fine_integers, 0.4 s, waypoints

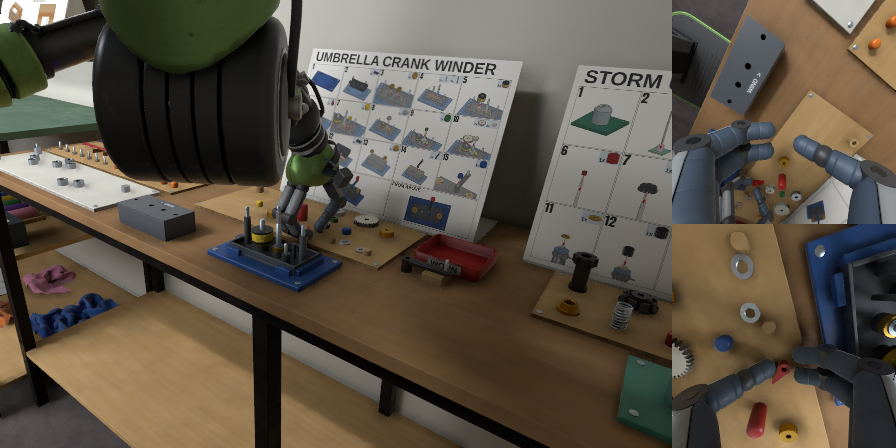R 499 1 10, 0 0 -100, -98 21 0, 16, tips 0 -17 129, 12 17 130, -12 16 130. L 457 206 110, 0 0 -100, 89 46 0, 17, tips 0 18 129, 12 -17 131, -12 -17 131. Base. Camera -50 -405 302, 78 51 -37, 56 -83 5
49889,65,1022,19761,-24408,-2,1650,0,-1706,12947,1152,1662,13046,-1151,1646,13019,45749,20640,10970,16258,26832,10,1730,0,1773,12948,1151,-1672,13076,-1152,-1662,13054,0,0,0

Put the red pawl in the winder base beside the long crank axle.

49888,60,1026,19763,-24408,-2,141,0,-863,12947,1151,840,13051,-1151,856,13023,45759,20650,10961,16259,26832,2,1659,0,1721,12967,1151,-1660,13083,-1151,-1701,13091,-14,3,1
